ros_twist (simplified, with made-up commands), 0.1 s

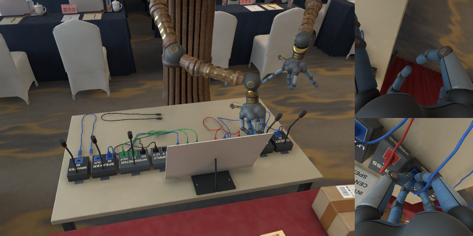R 800 148 69, 22 9 -97, -1 100 9, 8, tips 0 -14 178, 13 3 177, -3 13 178, -12 -2 177. L 529 478 163, 0 0 -100, -94 34 0, 24, tips 0 22 163, 146 0 158, 0 -22 163, -146 0 158. Base. Camera 1772 -436 965, -79 15 -60, 19 98 0

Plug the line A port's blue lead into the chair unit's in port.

right_twist: {linear: {x: 0.004, y: 0.001, z: 0.007}, angular: {x: 0.00, y: 0.00, z: 0.00}}
right_gripper: {position: 0.000}
right_thumb: {thumb_x: 0.000, thumb_y: -0.115, thumb_z: 0.075}
right_index: {index_x: 0.145, index_y: 0.000, index_z: 0.115}
right_middle: {middle_x: 0.000, middle_y: 0.150, middle_z: 0.120}
right_ring: {ring_x: -0.149, ring_y: 0.000, ring_z: 0.118}
left_twist: {linear: {x: 0.000, y: 0.000, z: 0.000}, angular: {x: 0.00, y: 0.00, z: 0.00}}
left_gripper: {position: 0.024}
left_thumb: {thumb_x: 0.000, thumb_y: 0.000, thumb_z: 0.000}
left_index: {index_x: 0.000, index_y: 0.000, index_z: 0.000}
left_middle: {middle_x: 0.000, middle_y: 0.000, middle_z: 0.000}
left_ring: {ring_x: 0.000, ring_y: 0.000, ring_z: 0.000}
cmd_vel: {linear: {x: 0.000, y: 0.000}, angular: {z: 0.00}}
